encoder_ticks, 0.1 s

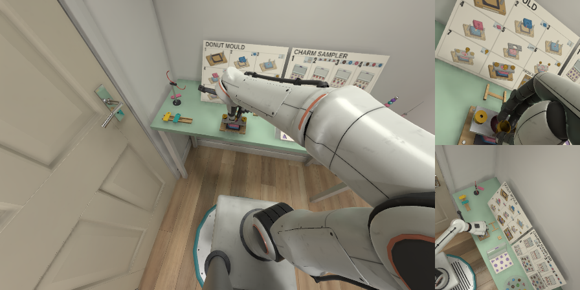R joints -29 -12 127 -53 52 58, 509 150 84, 3 2 -100, 95 -32 2, 14, tips 21 48 176, 34 84 178, 9 83 177, -14 61 80, -31 60 72. Torso joints 330. Base. Camera 10 166 584, 55 7 -83, 13 -99 0
1723,1906,3489,1446,2634,2708,14,21,48,176,34,84,178,9,83,177,-14,61,80,-31,60,72,330,0,0,2048

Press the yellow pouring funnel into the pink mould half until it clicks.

1723,1905,3487,1448,2640,2701,0,25,81,163,31,67,171,8,69,170,-14,61,79,-31,60,72,330,0,0,2048
